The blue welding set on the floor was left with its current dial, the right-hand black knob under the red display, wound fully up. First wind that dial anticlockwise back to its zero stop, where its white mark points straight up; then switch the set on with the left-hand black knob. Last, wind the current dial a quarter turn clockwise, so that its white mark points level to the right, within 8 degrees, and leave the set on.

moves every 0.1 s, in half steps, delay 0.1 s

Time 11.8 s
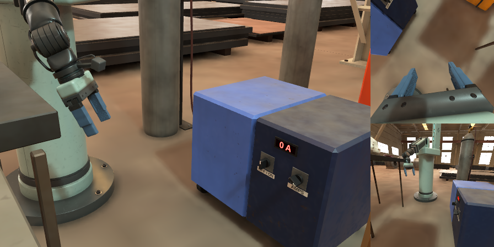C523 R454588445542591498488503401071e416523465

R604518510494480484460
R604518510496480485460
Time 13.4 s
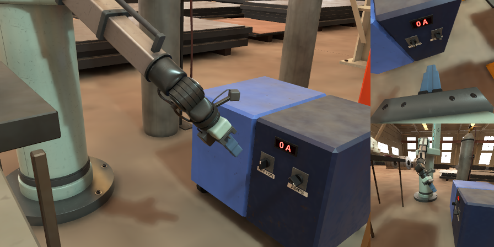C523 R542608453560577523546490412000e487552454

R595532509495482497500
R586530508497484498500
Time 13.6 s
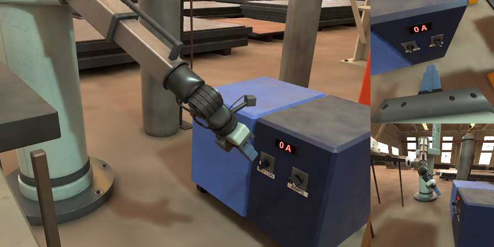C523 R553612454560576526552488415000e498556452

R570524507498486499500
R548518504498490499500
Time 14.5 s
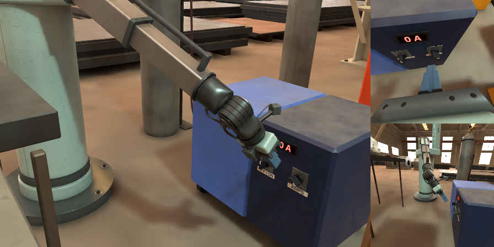C523 R567617455558576530559486421000e515562450

R519512511493500514500
R529520515490500522500
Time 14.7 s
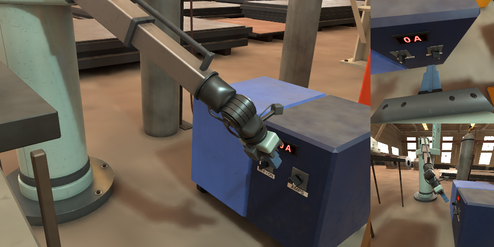C523 R568618456555579528560487421000e517562451

R536526517486502527500
R539528521486502524500
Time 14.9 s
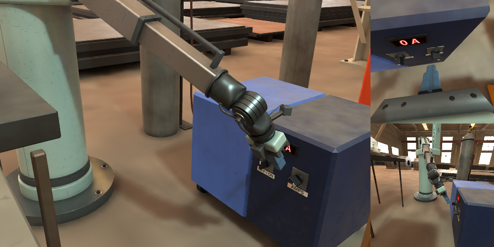C523 R572621458547585525561489421000e523561454

R539530521489502519500
R533532520495502511500
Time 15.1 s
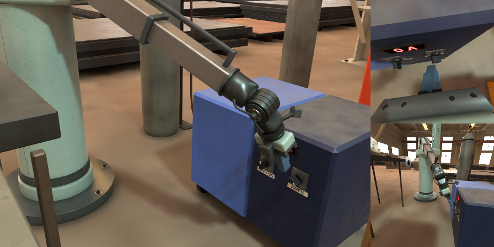C523 R576624460540589520561490421000e531561458

R523532516
R509528508
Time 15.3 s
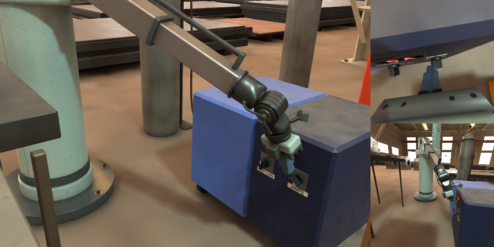C523 R579627462537591519561491421000e537563461

R500524507
R496518507
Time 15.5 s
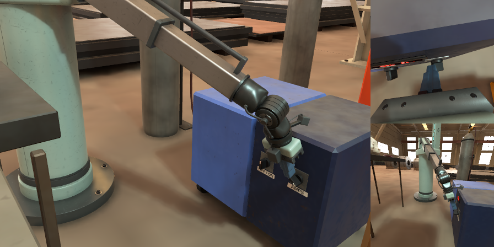C523 R580630463537591519561491421000e539566462

R493520507
R498520503
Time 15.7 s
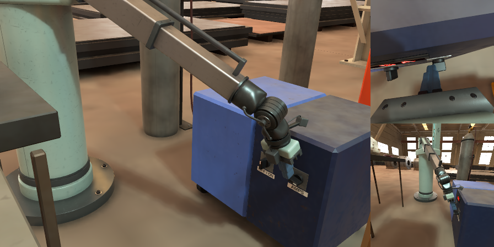C523 R579632463537591519561491421000e538567463

R502520501
R505518496
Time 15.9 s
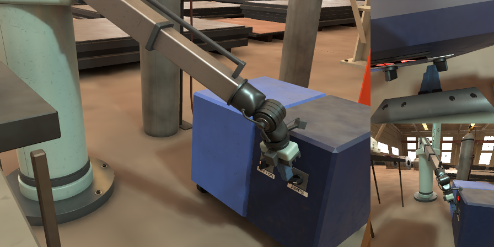C523 R579634464537591519561491421000e538569463

R508516491
R511510488
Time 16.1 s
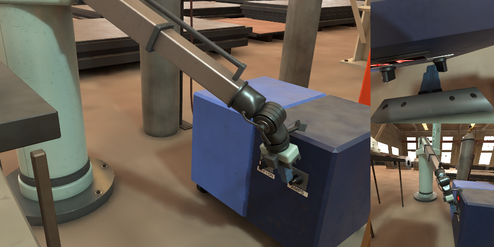C523 R579635463537591519561491421000e538571463

R511506488
R508500491
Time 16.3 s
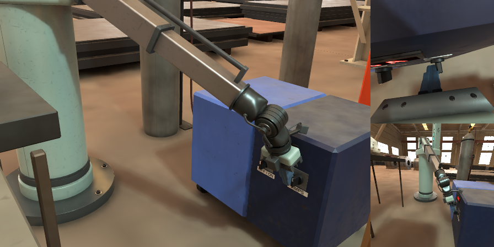C523 R580636462537591519561492421000e539572462

R507500493498500499500
hold
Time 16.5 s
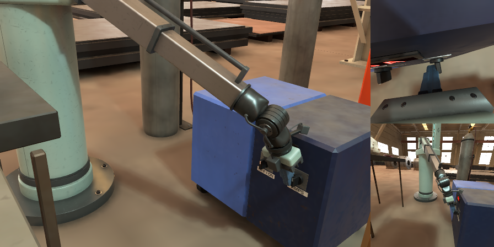C523 R580636462537591519561492421000e540572461

hold
R498498503497500501500
R487494515498500503500
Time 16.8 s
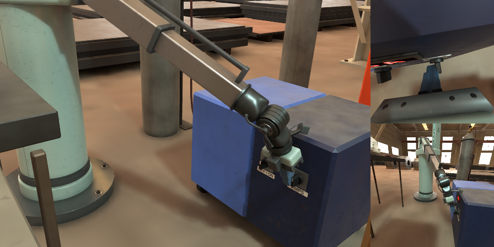C523 R580636462536591519561492421000e540572461

R470484537502500508500
R456476555504500515500
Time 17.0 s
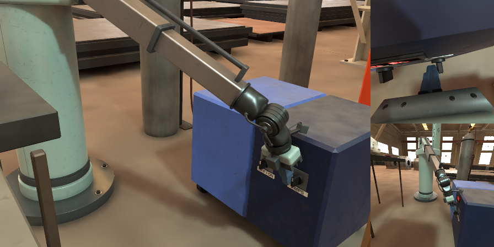C523 R580636463536592519561492421000e539571463

R446472565504500519500
R443470570504500522500
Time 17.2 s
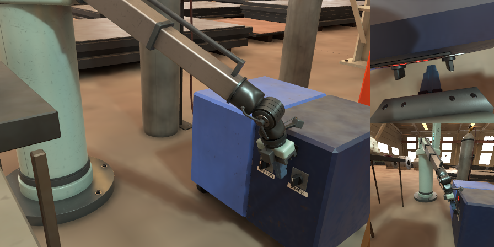C523 R574633469530593520561497421000e537568467

R446470569503500524500
R453478562503500521500
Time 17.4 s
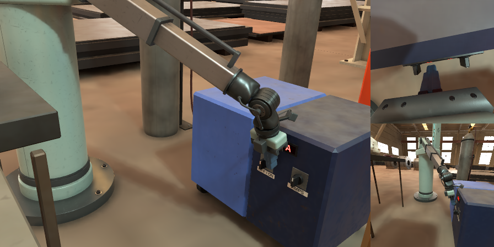C523 R568630477522595521561503421000e535564474

R463496547
R473512533
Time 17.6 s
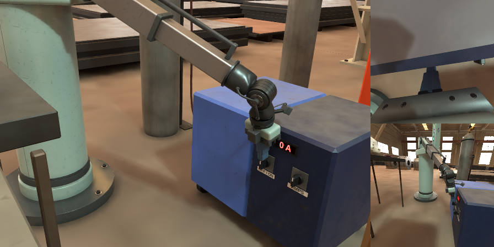C523 R563627484515596522561509421000e534560480

R490520510
R506520495
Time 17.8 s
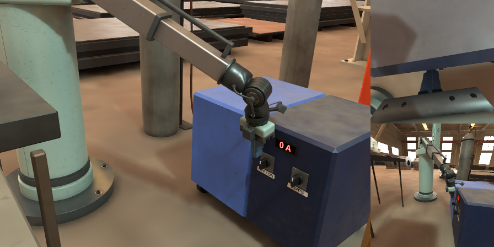C523 R560628488514597522561510421000e532561483

R512512486
R513502485
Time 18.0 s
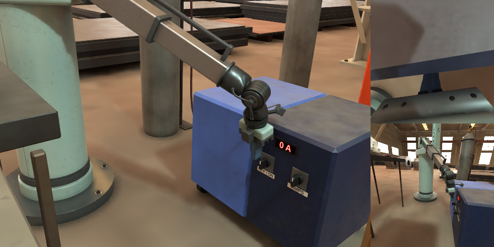C523 R560631487514596522561510421000e532563483

R514500483
R515500481500500500500
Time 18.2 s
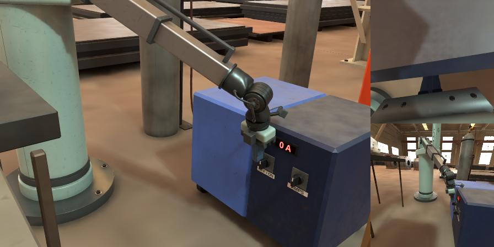C523 R562631486513596523561510421000e533564481

R517504478
R518508476
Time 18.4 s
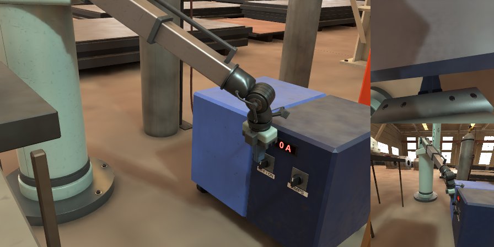C523 R562631485513596524561511421000e535564480

R514512483
R510514490
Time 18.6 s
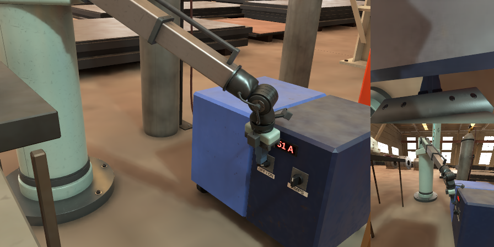C523 R564631483513596523561511421000e536564478

hold
hold
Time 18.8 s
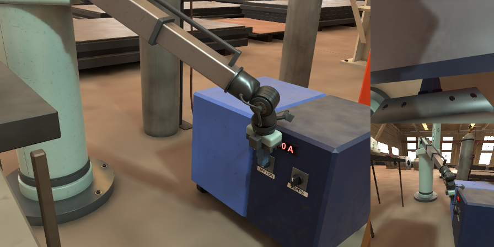C523 R565632482513596524561511421000e537565477

R510502490
R515494481
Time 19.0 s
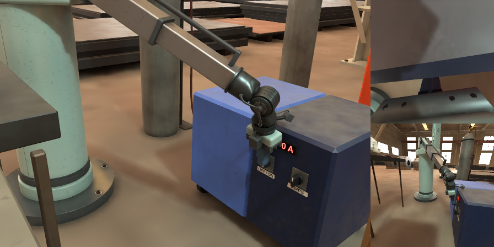C523 R565632482513596524561511421000e537565477

R525492471502500489500
R530492463506500480500
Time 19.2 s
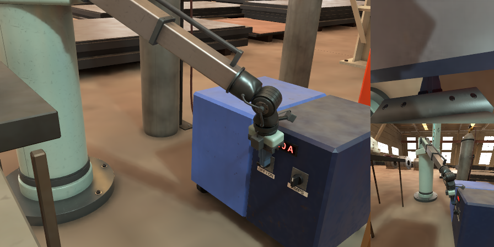C523 R566631480513596523561510421000e538564475

R536496454509502472500
R539500454509502470500
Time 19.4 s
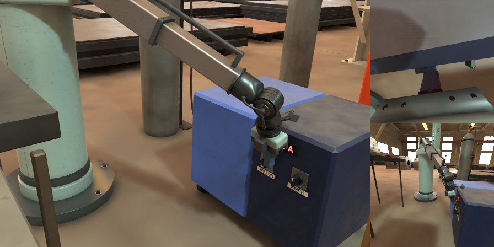C523 R570631476520595525561508422000e538565470

R536502457508502474500
R532502464506502480500
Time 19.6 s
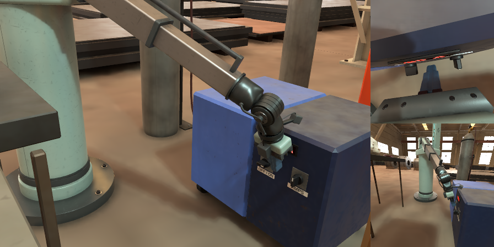C523 R574631470531591528561503421000e536567464

R526500469503500488500
R520500475
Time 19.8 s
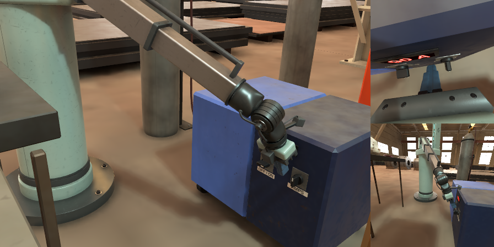C523 R577631466538587530561501421000e536569459

R515498481
R512498486
